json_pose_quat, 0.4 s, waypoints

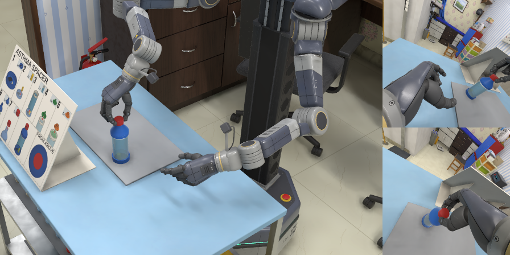R 642 -112 169, 2 6 -100, 91 -42 -1, 20, tips 17 27 125, 24 62 125, 6 62 124, -10 43 56, -22 42 50. L 641 108 111, 0 -91 -41, -100 0 0, 46, tips 15 -5 124, 14 -88 125, 6 -43 74, -10 -40 66, -22 -39 59. Base. Camera 1625 888 1251, -63 -46 -62, -61 79 4
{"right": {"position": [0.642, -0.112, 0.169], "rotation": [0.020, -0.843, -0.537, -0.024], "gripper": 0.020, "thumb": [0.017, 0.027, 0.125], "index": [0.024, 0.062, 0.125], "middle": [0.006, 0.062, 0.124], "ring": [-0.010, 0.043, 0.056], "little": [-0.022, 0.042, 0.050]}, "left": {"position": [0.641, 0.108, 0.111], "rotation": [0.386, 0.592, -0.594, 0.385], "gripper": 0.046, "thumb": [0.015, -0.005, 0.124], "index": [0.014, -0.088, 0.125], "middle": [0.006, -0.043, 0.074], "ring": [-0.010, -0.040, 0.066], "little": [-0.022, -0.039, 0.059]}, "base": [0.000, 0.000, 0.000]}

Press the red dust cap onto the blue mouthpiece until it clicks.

{"right": {"position": [0.642, -0.111, 0.169], "rotation": [0.023, -0.843, -0.538, -0.019], "gripper": 0.026, "thumb": [0.017, 0.024, 0.125], "index": [0.024, 0.066, 0.125], "middle": [0.005, 0.065, 0.124], "little": [-0.021, 0.041, 0.051]}, "left": {"position": [0.642, 0.107, 0.110], "rotation": [0.386, 0.592, -0.594, 0.384], "gripper": 0.045, "little": [-0.021, -0.039, 0.059]}}
